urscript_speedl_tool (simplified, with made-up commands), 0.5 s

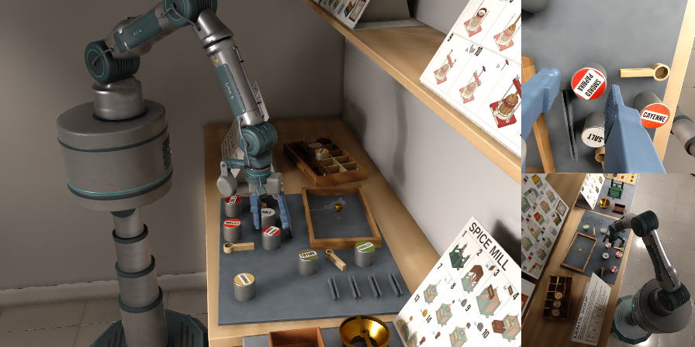R -27 767 1279, -1 100 0, -98 -1 22, 62. Base. Camera 847, -2 43 90, 100 4 0

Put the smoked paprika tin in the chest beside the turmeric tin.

speedl(in_tool([-0.002, -0.005, 0.048, 0.00, 0.00, 0.00]), a=5)
rq_move(194)
set_base([0.000, 0.000, 0.000])
